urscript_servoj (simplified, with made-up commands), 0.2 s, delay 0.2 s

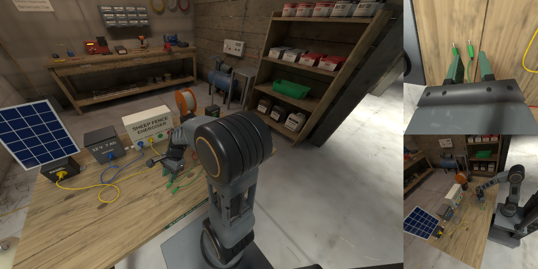R joints 2 3 130 28 59 -126, 361 63 68, -12 40 -91, 96 29 0, 32. Torso joints 386. Base. Camera 10 121 601, 63 -41 -66, -55 -84 0
servoj([0.0406, 0.0523, 2.2667, 0.4834, 1.0289, -2.2043])
rq_move(168)
set_torso([0.386])
set_base([0.000, 0.000, 0.0000])

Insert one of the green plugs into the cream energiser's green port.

servoj([0.0303, 0.0934, 2.2955, 0.5068, 0.9644, -2.2342])
set_base([0.000, 0.000, -0.0005])
